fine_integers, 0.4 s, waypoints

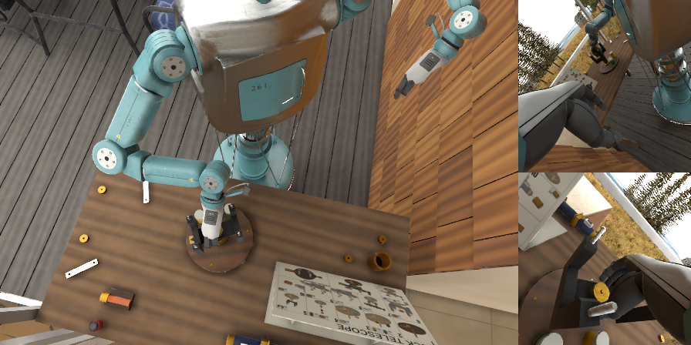R 395 -294 143, 0 -1 -100, 80 -60 0, 47, tips 15 15 124, 24 78 125, 6 78 126. L 253 380 307, 0 0 -100, -35 94 0, 33, tips 15 -14 124, 15 -80 125, 6 -44 74. Base. Camera 593 -265 1122, -31 16 -94, 40 92 2
39539,-29375,14290,28091,13955,-96,4749,1494,1524,12450,2386,7759,12514,609,7786,12558,25329,38002,30669,-5598,30888,60,3325,1523,-1371,12404,1549,-8010,12536,643,-4381,7431,0,0,0

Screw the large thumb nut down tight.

39516,-29363,14242,20725,23577,-119,4806,1476,1427,12451,2385,7719,12516,605,7795,12554,25310,37976,30685,-5598,30885,66,3337,1536,-1368,12405,1564,-7993,12536,645,-4382,7442,0,0,0
